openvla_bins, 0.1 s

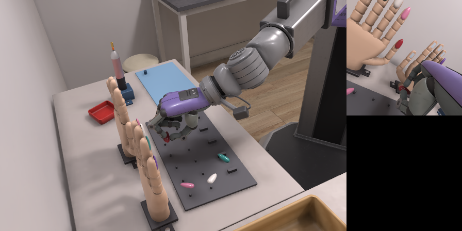R -15 52 675, -29 79 55, -95 -18 -25, 0, tips 18 36 104, 19 58 104, 7 34 79, -8 29 71, -17 31 63. Base. Camera 1312, -11 -78 -61

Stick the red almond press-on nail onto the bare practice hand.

126 127 126 135 115 126 0 128 128 128 128 128 128 128 128 128 128 128 128 128 128 128 128 128 128
